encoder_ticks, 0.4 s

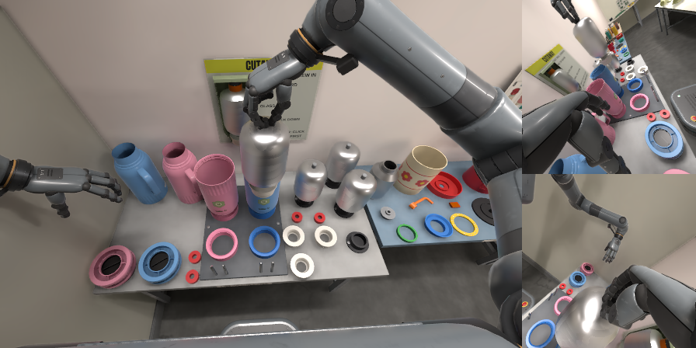R joints 60 52 -35 113 103 -81 -24, 501 -36 564, 0 3 -100, -4 100 3, 6, tips 17 37 123, 25 60 124, 6 59 124, -13 42 57. L joints -11 58 18 113 94 -86 -56, 429 408 378, 0 0 -100, -40 92 0, 96, tips 17 13 122, 29 -106 123, 6 -107 124, -18 -107 121. Torso joints 801. Base. Camera 126 -4 868, 61 -3 -79, -5 -100 0
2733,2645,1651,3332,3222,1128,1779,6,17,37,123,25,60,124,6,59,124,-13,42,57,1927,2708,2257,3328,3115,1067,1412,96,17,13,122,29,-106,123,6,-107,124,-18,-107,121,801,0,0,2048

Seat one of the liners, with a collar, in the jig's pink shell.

2870,2508,1559,3184,3119,1176,1891,0,20,61,113,24,47,120,6,48,118,-13,41,58,1926,2708,2259,3329,3116,1067,1412,96,17,14,122,29,-106,123,6,-107,125,-18,-107,121,801,0,0,2048
